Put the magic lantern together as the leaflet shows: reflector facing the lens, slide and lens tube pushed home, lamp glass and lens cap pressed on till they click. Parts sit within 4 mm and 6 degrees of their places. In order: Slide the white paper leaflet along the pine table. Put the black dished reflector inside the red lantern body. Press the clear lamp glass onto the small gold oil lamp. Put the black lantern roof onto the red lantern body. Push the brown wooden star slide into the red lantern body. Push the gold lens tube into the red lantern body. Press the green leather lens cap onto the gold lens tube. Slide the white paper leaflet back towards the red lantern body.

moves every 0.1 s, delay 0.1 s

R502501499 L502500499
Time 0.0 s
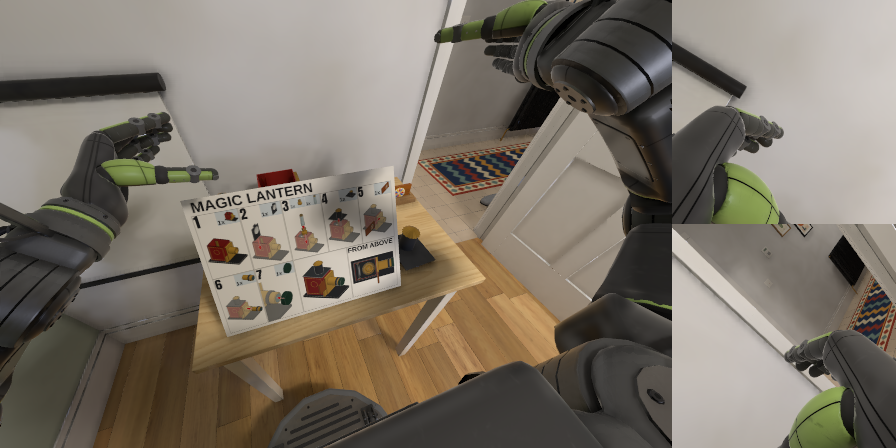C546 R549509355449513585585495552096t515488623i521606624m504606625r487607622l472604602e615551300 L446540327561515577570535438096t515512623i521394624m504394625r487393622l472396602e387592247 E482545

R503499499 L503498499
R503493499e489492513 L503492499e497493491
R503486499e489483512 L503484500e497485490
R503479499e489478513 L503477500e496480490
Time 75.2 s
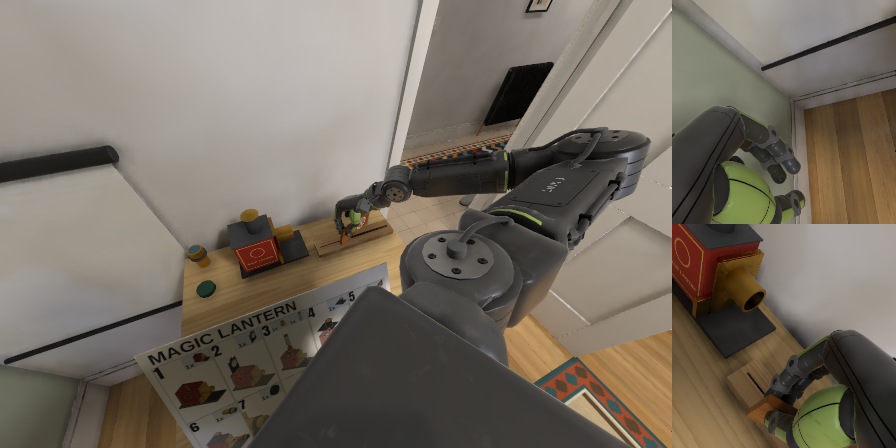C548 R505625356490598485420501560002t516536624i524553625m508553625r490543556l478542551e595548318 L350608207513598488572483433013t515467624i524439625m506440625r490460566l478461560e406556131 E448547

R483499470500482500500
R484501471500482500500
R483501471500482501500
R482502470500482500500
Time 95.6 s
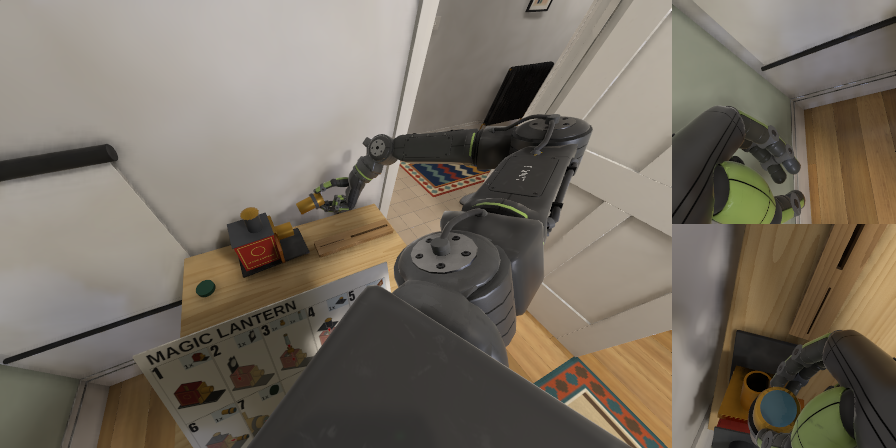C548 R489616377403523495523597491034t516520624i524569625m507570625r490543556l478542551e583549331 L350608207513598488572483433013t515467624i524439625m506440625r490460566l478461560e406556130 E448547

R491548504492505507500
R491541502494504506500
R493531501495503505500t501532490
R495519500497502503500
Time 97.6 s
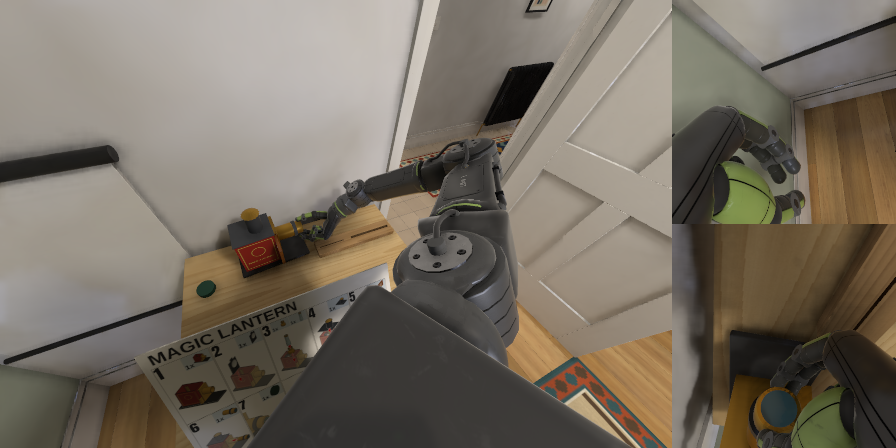C548 R471638373401508494509597477034t515520624i524569625m507570625r490543556l478542551e568563342 L350608207513598488572483433013t515467624i524439625m506440625r490460566l478461560e406556130 E448547

hold
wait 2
R499499497t501517497i499492498m499491497
Rt499500500i500499500m500499500
R500499497t500498500i500502500m500502500
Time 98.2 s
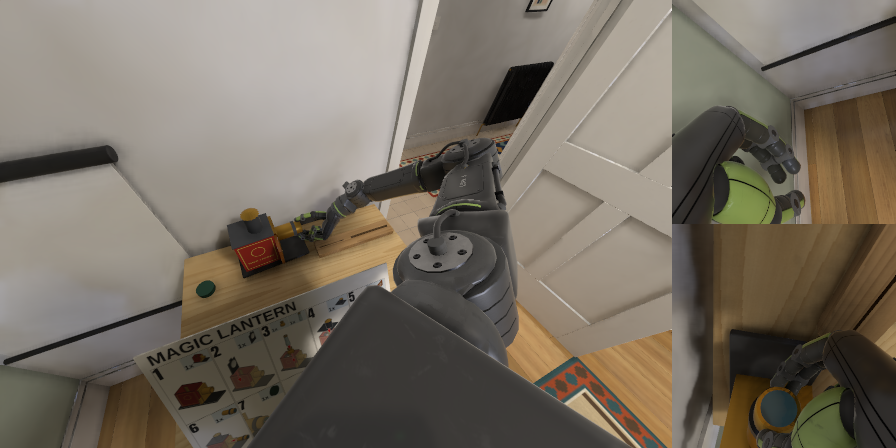C548 R471638373401508494509597477035t515519624i524569625m507570625r490543556l478542551e567563342 L350608207513598488572483433013t515467624i524439625m506440625r490460566l478461560e406556130 E448547

Rt500496500i500504500m500504500
Rt500493500i500510500m500510500r500499502l500499501
Rt500494500i500511500m500510500r500496504l501497503
Rt500498500i500507500m499506500r500499505l500499504
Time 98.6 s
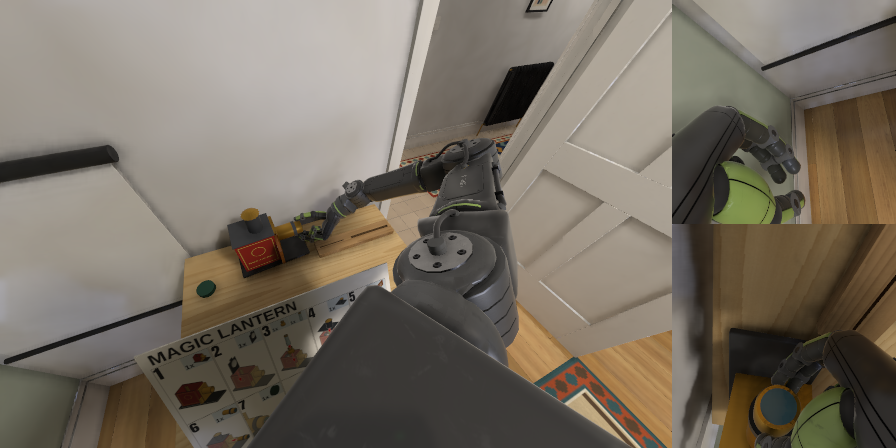C548 R471637373401508494509597477049t515513625i524577626m507577625r490542557l478541551e568563342 L350608207513598488572483433013t515467624i524439625m506440625r490460566l478461560e406556130 E448547

R503500499t500497500i500505500m499504500r500499503l501499503
R511499504t500486500i500514500m500514500r500501505l500501504
R519495507501499499500t500482500i500518500m500518500l501499504
R517480500505495496500l501499504
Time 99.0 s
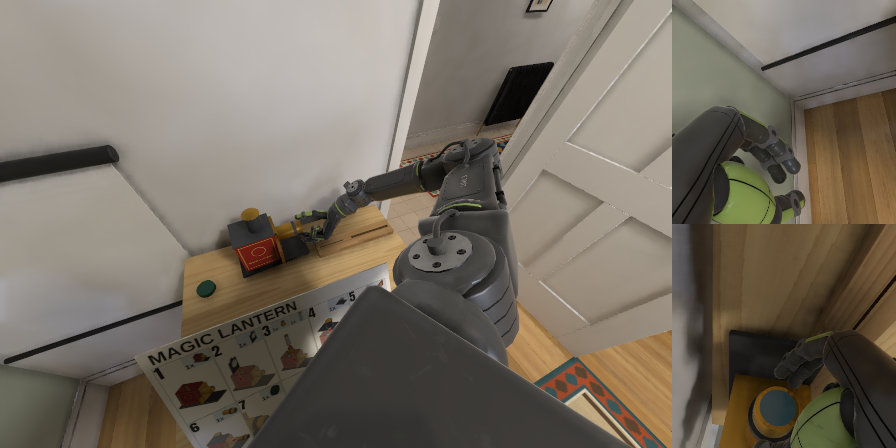C548 R474637374401508494510597477071t515504625i524590626m506589626r490541563l478540556e570562341 L350608207513598488572483433013t515467624i524439625m506440625r490460566l478461560e406556130 E448547

R510462492510492494500r500500502
R503453486512491493500l500500501
R498451482512490492500m500501500r500499501
R493452480513489491500r500499501
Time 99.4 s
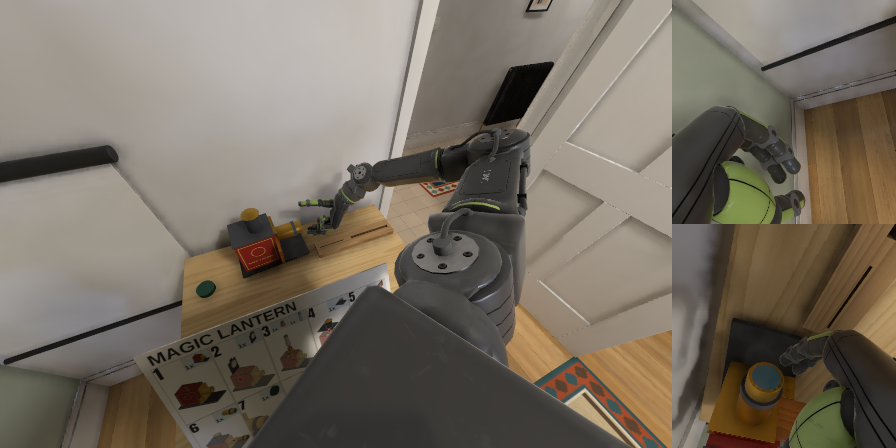C548 R478621371403519485520598493091t515494624i524600626m506599625r490541565l479539559e578554336 L350608207513598488572483433013t515467624i524439625m506440625r490460566l478461560e406556130 E448547

R490453479513489491500
R486455478512489492500
R483457476512489492500
R479460473513489492500
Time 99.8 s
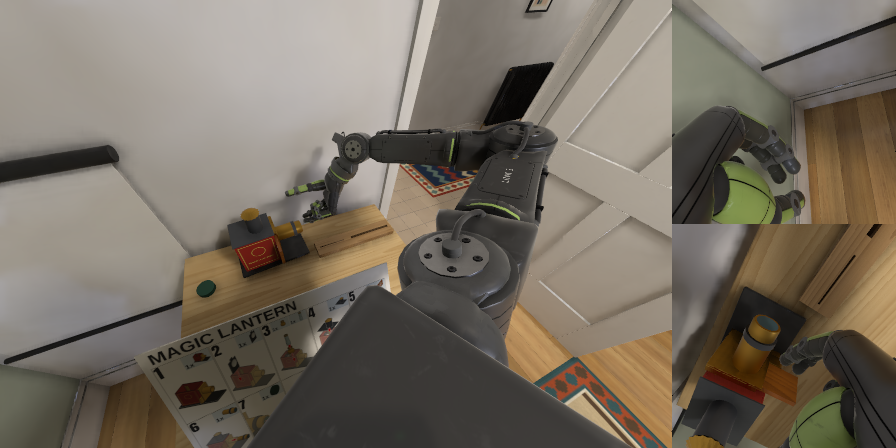C548 R473602362410536475533593517091t515494624i524600626m506600625r490540566l479539559e578553336 L350608207513598488572483433013t515467624i524439625m506440625r490460566l478461560e406556130 E448547

R474464471513489492500
R469470470512489492500
R465475469512489492500e451504526
R462483469512490492500e443499524
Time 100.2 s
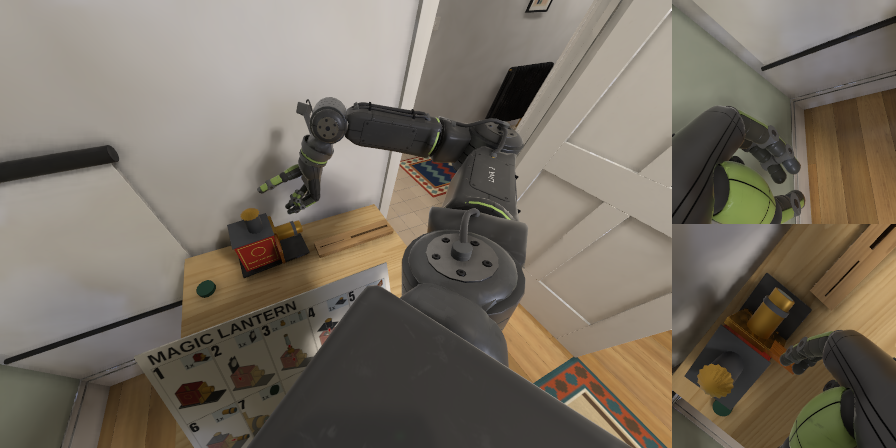C548 R462588350420553470540583540091t515494624i524600626m506600625r490540566l479539559e562555346 L350608207513598488572483433013t515467624i524439625m506440625r490460566l478461560e406556130 E448547

R459491469513490492500
R458501471513489492500
R458509473513489492500
R459517476513490492500
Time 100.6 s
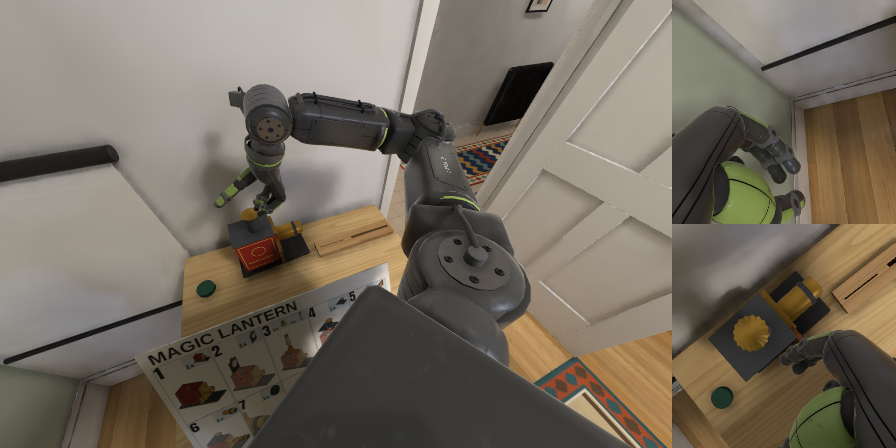C548 R445586338433568471541567561091t515494624i524600626m506600625r490540566l479539559e534554352 L351608207513598488572483433013t515467624i524439625m506440625r490460566l478461560e406556130 E448547

R461524478512490492500
R464530481512490492500
R466534485513490492500
R469537488514489492500e458508488
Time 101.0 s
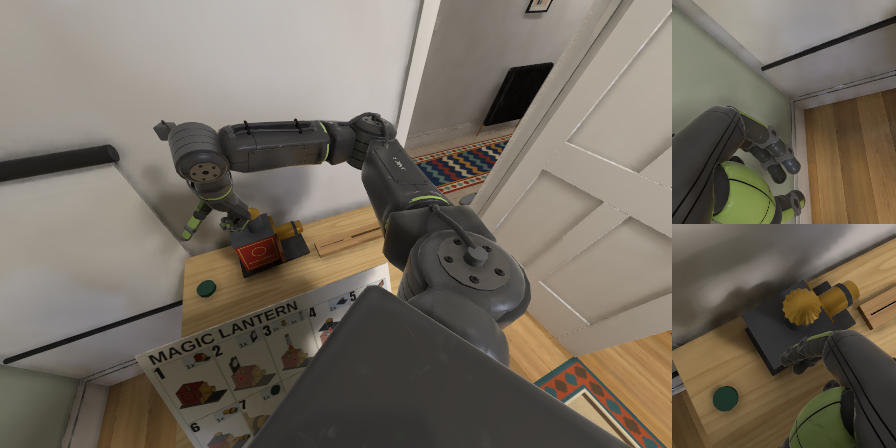C548 R428597331447581475538549579091t515494624i524600626m506600625r490540566l479539559e510556349 L351608207513598488572483433013t515467624i524439625m506440625r490460566l478461560e407556130 E448547

R472539489513489492500
R475541492513490493500
R476543494513490493500
R478545496513490492500
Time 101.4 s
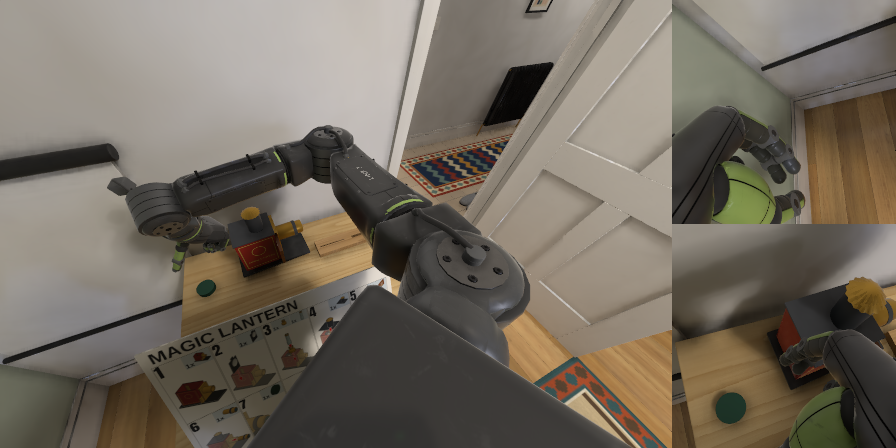C548 R416615328461591485529527592091t515494624i524600626m506600625r490540566l479539559e493561343 L351608207513598488572483433013t515467624i524439625m506440625r490460566l478461560e407556130 E448547

R481545497513490492500e472517480
R484542498512491493500e477516481
R487537499510492494500e481517482
R492529499508494495500
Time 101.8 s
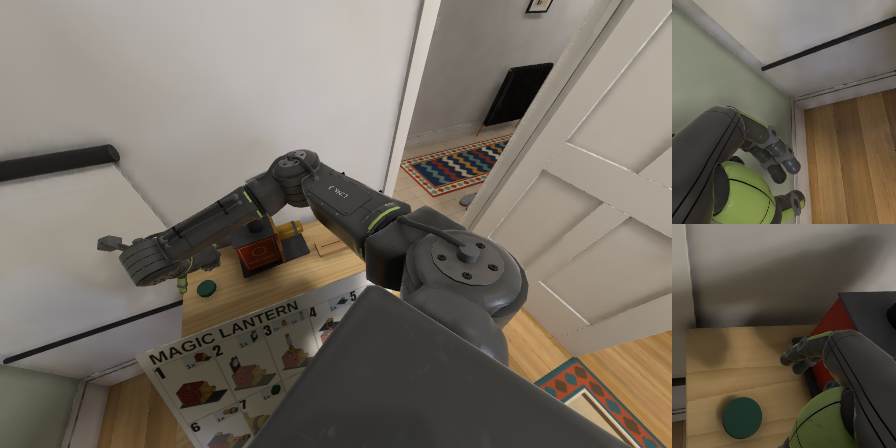C548 R408634328474596498517507598091t515494624i524600626m506600625r490540566l479539559e481568334 L351608207513598488572483433013t515467624i524439625m506440625r490460566l478461560e407556130 E448547

R495519499505496497500
R498510499502498499500
hold
hold
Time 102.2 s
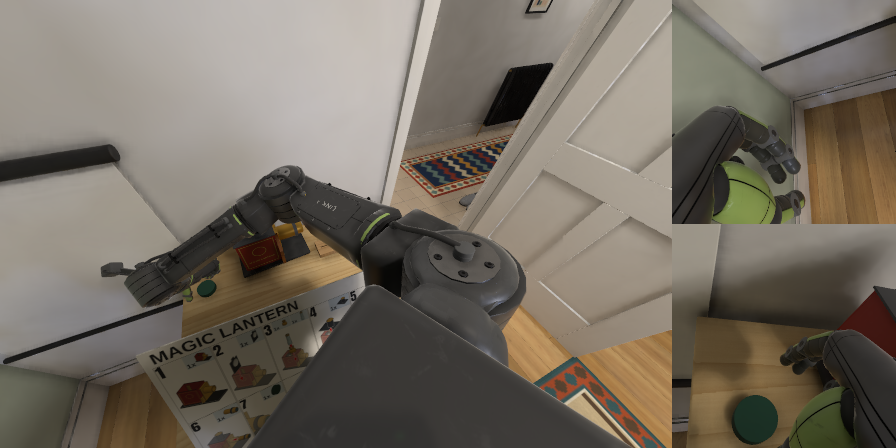C548 R406642328478597503512500599091t515494624i524600626m506600625r490540566l479539559e479571331 L351608207513598488572483433013t515467624i524439625m506440625r490460566l478461560e407556130 E448547

hold
R500510499t500505500i500495500m500495500
R499519499
R499523498i500496500m500495500
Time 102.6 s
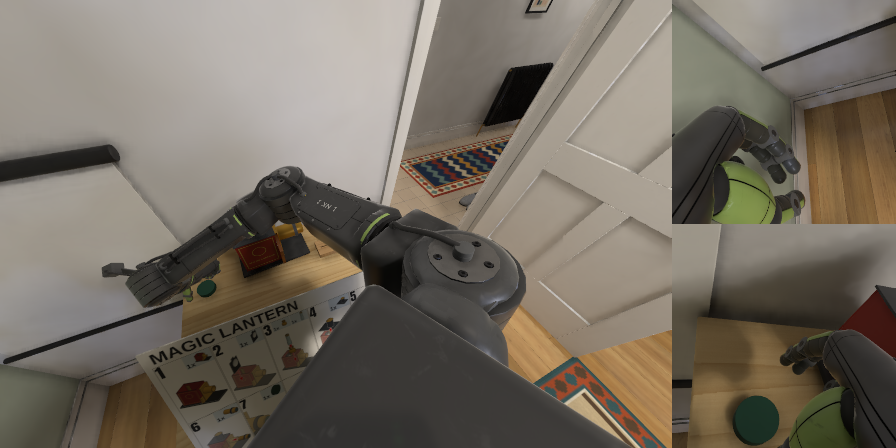C548 R406645328477597502512500599085t516496625i524597626m506597625r490540566l479539559e479573330 L351608207513598488572483433013t515467624i524439625m506440625r490460566l478461560e407556130 E448547

R498521498500500501500t499504500i500496500m500495500
R498518498t499504500i500496500m500495500
R498514499t500504500i500496500m500495500e497507494
R500508499t500504500i500496500m500495500
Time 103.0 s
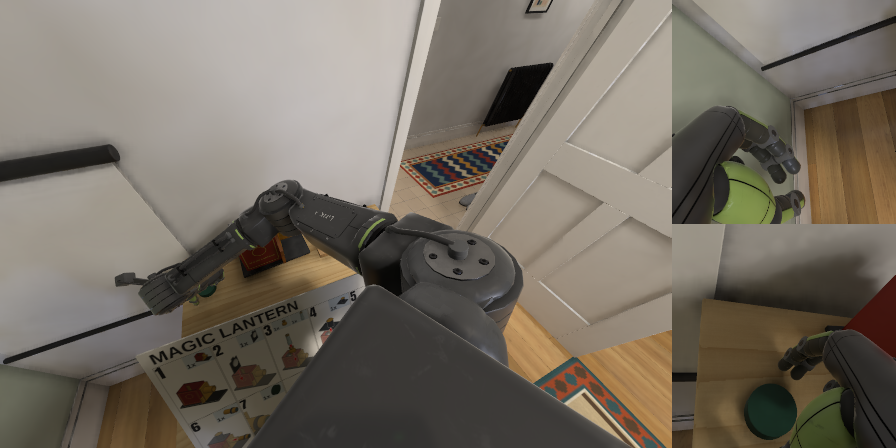C548 R404653328477597502512501599075t515501625i524591626m506591625r490540566l479539559e478578327 L351608207513598488572483433013t515467624i524439625m506440625r490460566l478461560e407556130 E448547

Rt500504500i500496500m500495500
Rt500504500i500496500m500495500
Rt500504500i500496500m500495500
Rt500504500i500496500m500495500
Rt500504500i500496500m500495500
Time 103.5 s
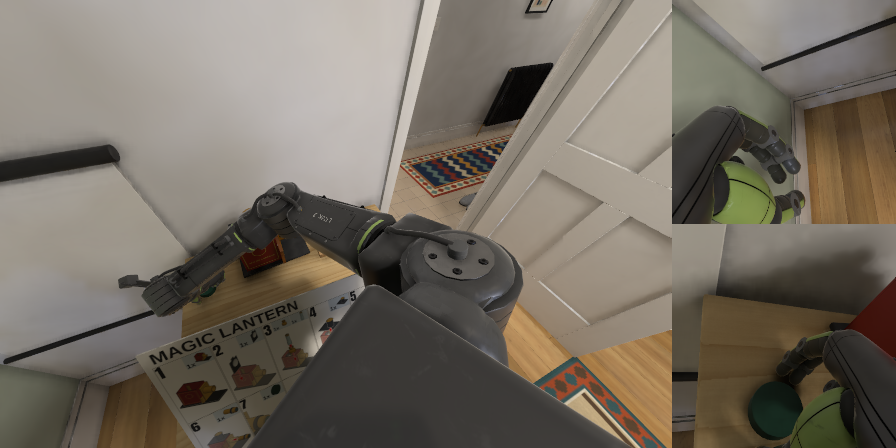C548 R404654329477597503512500599063t515507625i524585626m506585625r490540566l479539559e477577327 L351608207513598488572483433013t515467624i524439625m506440625r490460566l478461560e407556130 E448547

Rt500504500i500495500m500495500
Rt500504500i500495500m500495500
Rt500504500i500495500m500495500
Rt500504500i500495500m500495500
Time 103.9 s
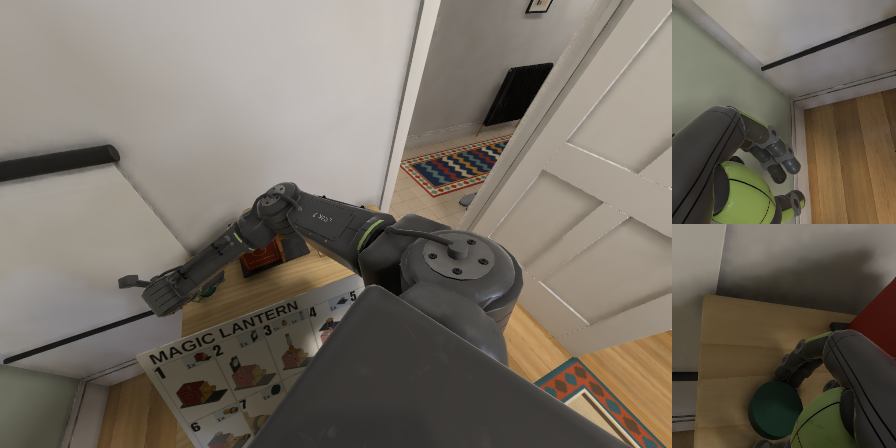C548 R404654328477597503512500599053t515512625i524579626m507580625r490540566l479539559e477577327 L351608207513598488572483433013t515467624i524439625m506440625r490460566l478461560e407556130 E448547

Rt500504500i500495500m500495500
Rt500504500i500494500m500495500
Rt500499500i500499500m500495500
Rm500495500
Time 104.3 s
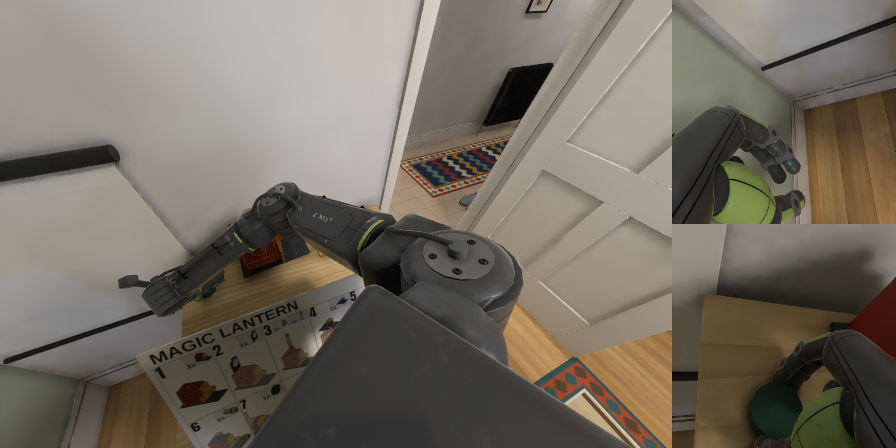C548 R404654328477597502512500599046t515514625i524575626m507575625r490540566l479539559e477577327 L351608207513598488572483433013t515467624i524439625m506440625r490460566l478461560e407556130 E448547

Rt501516497i499492498m499494498r500500499l500500499
Rt503533492i498484496m499488496r500500497l501500497
R500499498t504545485i498478494m499482493
R500489495t504542486r500500497l501501497
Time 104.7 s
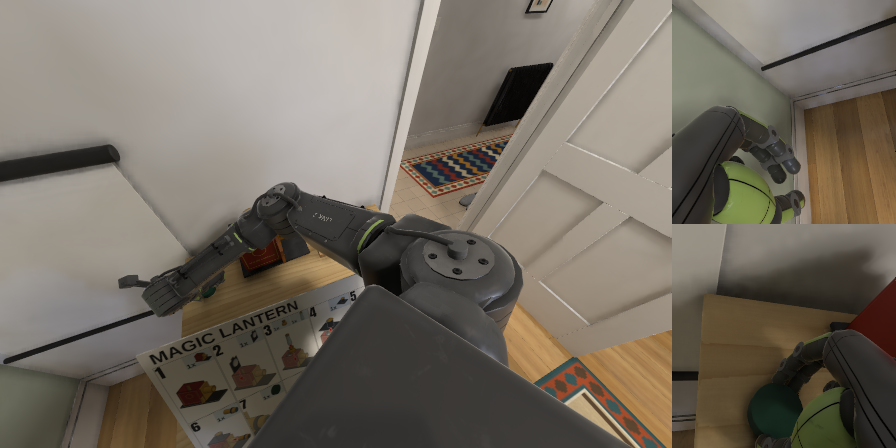C548 R404654328477597502512501599042t515517624i524573625m506574625r490540564l479539557e477577327 L351608207513598488572483433013t515467624i524439625m506440625r490460566l478461560e407556130 E448547

R500478491t504543485i497477493m499480493r500500497l501500498
R499469483l500500498
R498465475r500500497l500500498
R498463471e492484497
